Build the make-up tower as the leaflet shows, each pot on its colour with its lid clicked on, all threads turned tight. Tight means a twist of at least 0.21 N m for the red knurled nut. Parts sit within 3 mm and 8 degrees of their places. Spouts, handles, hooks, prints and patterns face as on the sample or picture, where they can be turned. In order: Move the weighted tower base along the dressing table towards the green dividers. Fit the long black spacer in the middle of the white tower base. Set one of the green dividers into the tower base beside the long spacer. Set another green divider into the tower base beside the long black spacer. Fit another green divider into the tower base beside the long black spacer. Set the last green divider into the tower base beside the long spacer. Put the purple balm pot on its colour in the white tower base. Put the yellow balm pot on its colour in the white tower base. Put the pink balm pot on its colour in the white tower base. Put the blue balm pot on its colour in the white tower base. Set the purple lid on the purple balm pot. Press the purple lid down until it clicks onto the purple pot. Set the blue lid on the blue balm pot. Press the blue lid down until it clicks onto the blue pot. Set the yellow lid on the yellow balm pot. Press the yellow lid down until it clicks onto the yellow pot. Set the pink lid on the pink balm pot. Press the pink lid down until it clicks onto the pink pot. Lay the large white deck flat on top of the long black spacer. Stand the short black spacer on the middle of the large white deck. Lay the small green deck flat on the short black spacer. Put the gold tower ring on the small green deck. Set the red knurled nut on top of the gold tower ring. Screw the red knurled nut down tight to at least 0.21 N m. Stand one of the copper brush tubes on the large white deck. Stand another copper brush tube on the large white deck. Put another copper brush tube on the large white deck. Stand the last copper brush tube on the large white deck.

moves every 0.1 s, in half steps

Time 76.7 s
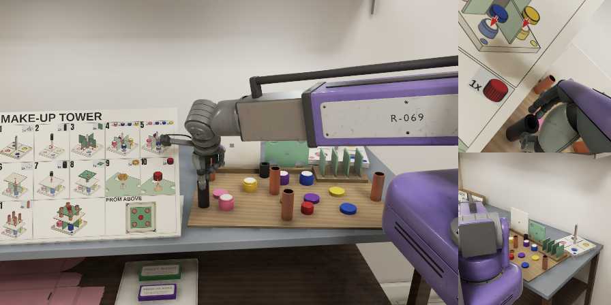C523 R483615474500600500501500600031t515525622i523572623m506571623r491531579l482532570e508560434

Rt500504500i500496500m500495500
Rt500505500i500496500m500495500
Rt500505500i500496500m500495500
Rt499500500i500496500m501500500
Rt500503499i500499500m500499499
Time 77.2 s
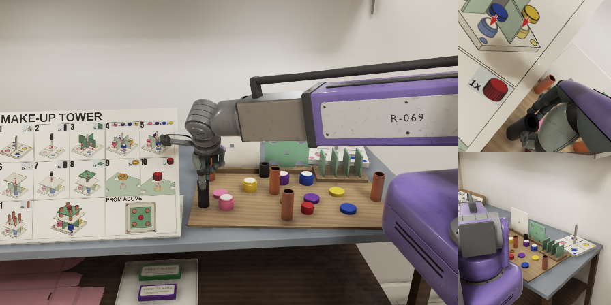C523 R483615474500600500501500600026t515526623i523567623m506567623r491531579l482532570e509560434

Rt500510496i500497499m500496498r500500498l500500499
Rt502518494i499495499m499492497r500499496l501499497
Rt502515496l502499496
Rt502513497i499494499r500499496
R502490498t501512497i499493499r500499496l502500496
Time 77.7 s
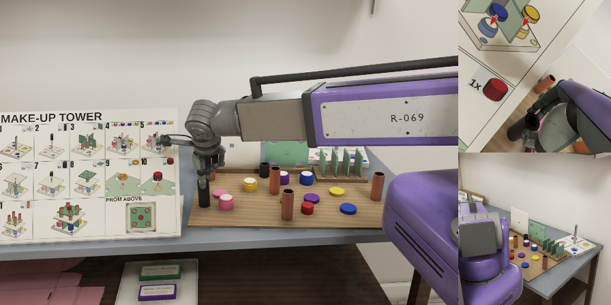C523 R483615474500600500501500600023t516530622i523568623m506567623r492530575l483531566e509560434

R500478500r500499496l501499496
R502456500t501512496r500499496l501499496
R504434503r500499496l500499496
R513408508
R527392519t501513495i499493498r500499496l500500498
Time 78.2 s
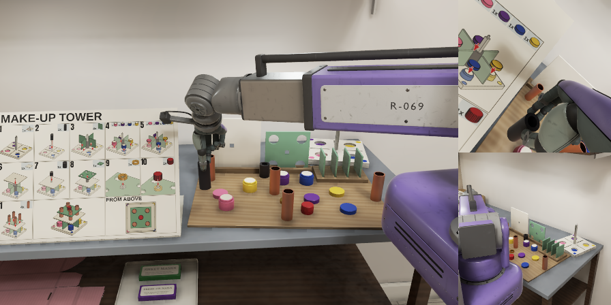C523 R484599475500600500501500600023t516529622i523568623m506566623r492529570l483530560e510549434

R543384533t501515495i499492498m500492497r500499496l501501498
R559390547500498500500t501517494i499491498m500491497r500499496
R576406559t502518494m500490497r500500496
R589424567500496500500l500501499
R596440572500496500500i499491498
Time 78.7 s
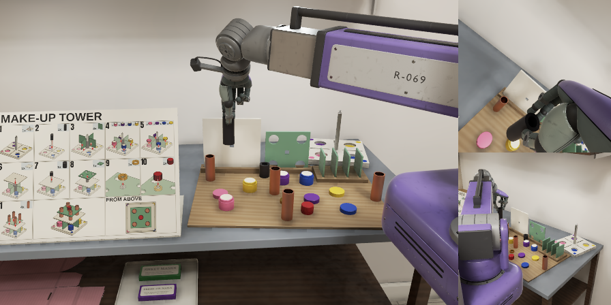C523 R502576489499600500499500600022t515530622i524567623m506566623r492528566l484531557e524528444

R599454576500496498500
R601466580502496498500r500501497
R603476581502496500500
R605482581
R605488581500496500500
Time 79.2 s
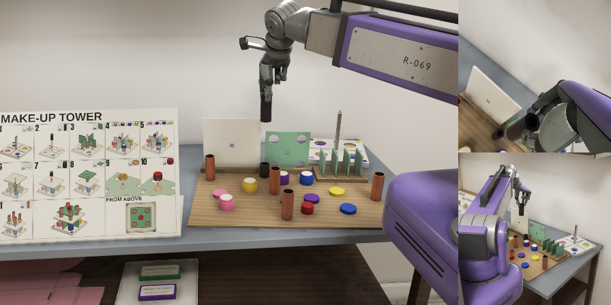C523 R528569509500600499496501600022t515529622i524567623m506566623r492529564l483531556e546522460

R608494583
R606496583502496500500
R607498581502496500500
R607500581
R607502581502496498500
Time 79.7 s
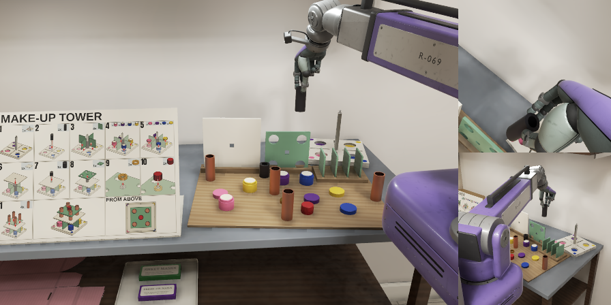C523 R554569530499600499492501600022t515529622i524567623m506566623r492529564l483531556e568521478

R608504583
R605506581502496500500
R605506581500496500500
R603510577500496500500
R598516574
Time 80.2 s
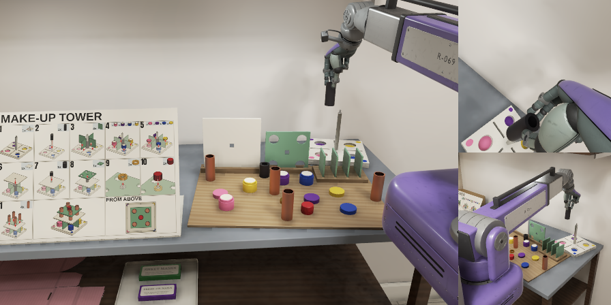C523 R581571551500600499488501599022t515529622i524567623m506566623r492529564l483531556e590523498

R578522556502498500500
R549524536
R524518517
hold
R504500497t501512497i499494499m501493498
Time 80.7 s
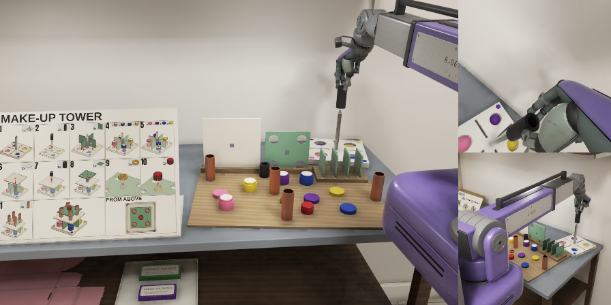C523 R590576558500600500487500599022t515529622i524567623m506566623r492529564l483531556e600527507

hold
hold
Rt502513496
hold
R500498498
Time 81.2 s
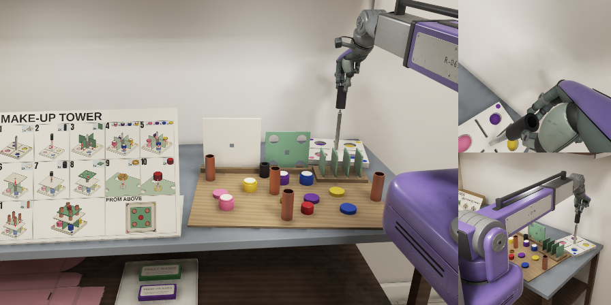C523 R590576558500600500487500599023t516529622i524567623m507566623r492529564l483531556e600527506

hold
hold
hold
R501498496502500500500
R501498494506500499500
R501502494
